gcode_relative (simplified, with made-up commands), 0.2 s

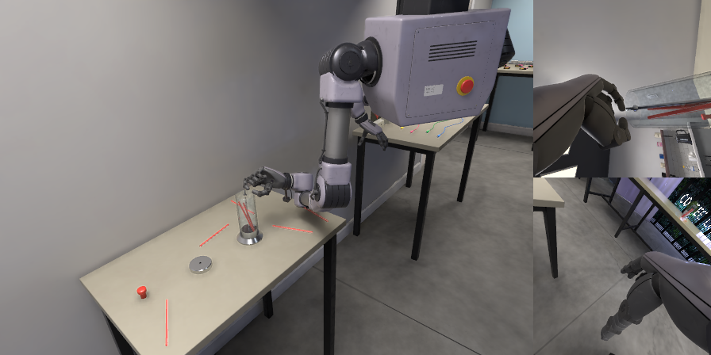R 587 -185 134, 6 1 -100, -56 -82 -4, 96, tips 15 -12 123, 26 105 124, 5 106 125, -16 106 122, -40 102 103. L 209 483 204, -67 74 -2, -65 -60 -47, 4, tips 15 -33 108, 22 -60 110, 5 -43 73, -11 -40 65, -27 -38 58. Base. Camera -819 598 763, 88 -15 -45, -21 -98 -8

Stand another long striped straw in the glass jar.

T2 G91 G1 X0.1 Y0.1 Z2.5 A0.0 B0.0 C0.0 S5.3
T2 M100 (thumb) -0.3 1.6 0.0
T2 M100 (index) 0.5 -2.2 0.0
